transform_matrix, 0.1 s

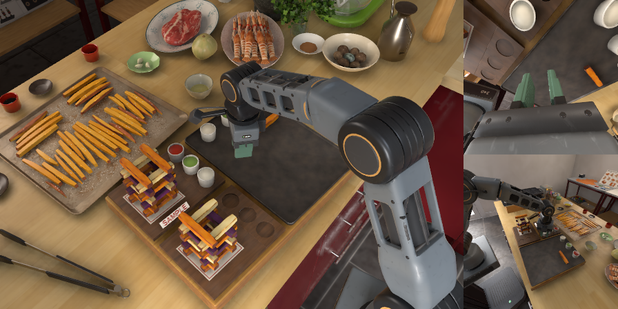R 502 -193 153, 0 1 -100, 63 -78 -1, 26. Camera 196 384 930, 31 -54 -78, -87 -49 -1
matrix: 0.780 0.626 -0.001 0.502 0.626 -0.780 0.012 -0.193 0.007 -0.010 -1.000 0.153; gripper: 0.026

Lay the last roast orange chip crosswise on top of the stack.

matrix: 0.672 0.740 0.005 0.507 0.740 -0.672 0.007 -0.236 0.009 -0.001 -1.000 0.139
